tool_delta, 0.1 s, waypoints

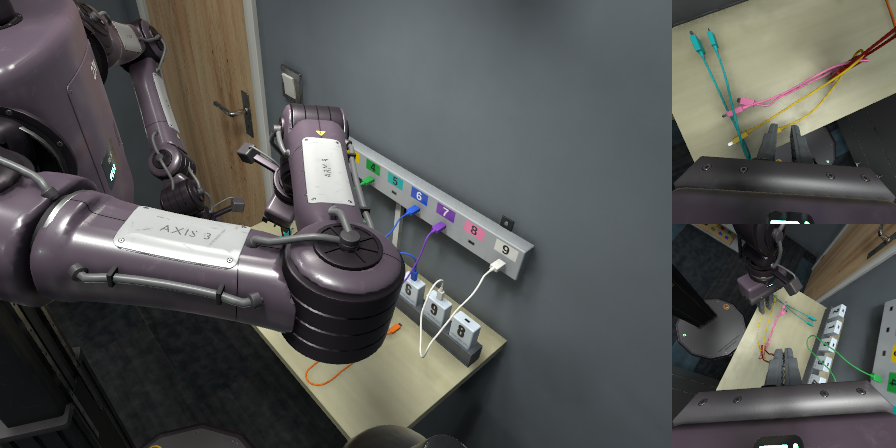R -99 537 674, -25 85 46, 38 -35 86, 2. L -228 743 748, 34 94 3, 18 -4 -98, 18. Base. Camera 796, 0 63 77, 100 0 0

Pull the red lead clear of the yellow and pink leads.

R498500500500500500498 L499500503485494461500 B500500500
